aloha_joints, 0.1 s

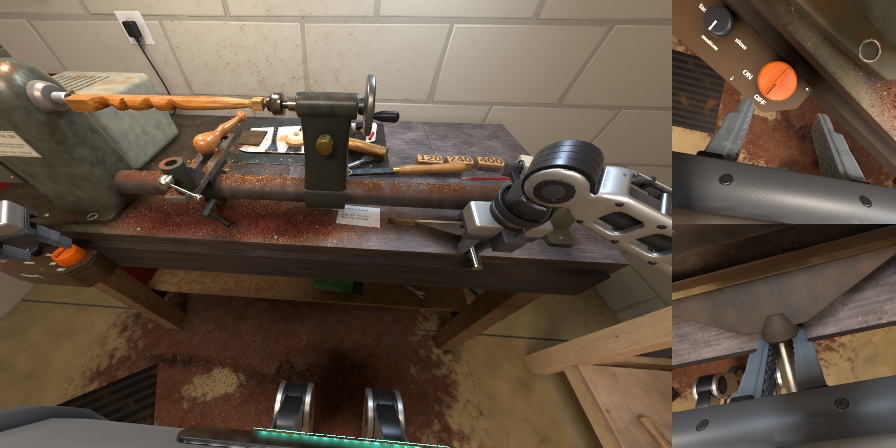R joints 49 59 -52 124 65 -96 -125, 397 -244 862, 20 0 -98, 0 -100 0, 18. L joints -37 65 48 99 -114 84 21, 330 594 866, 28 14 -95, 51 -86 2, 55. Torso joints 356. Camera 118 5 1226, 66 5 -75, 7 -100 0
[-0.638, 1.140, 0.843, 1.731, -1.986, 1.465, 0.361, 0.50, 0.861, 1.029, -0.903, 2.173, 1.127, -1.677, -2.177, 0.16, 0.356]

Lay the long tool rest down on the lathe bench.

[-0.639, 1.133, 0.839, 1.709, -2.006, 1.426, 0.316, 0.50, 0.861, 1.031, -0.898, 2.138, 1.126, -1.658, -2.207, 0.00, 0.356]
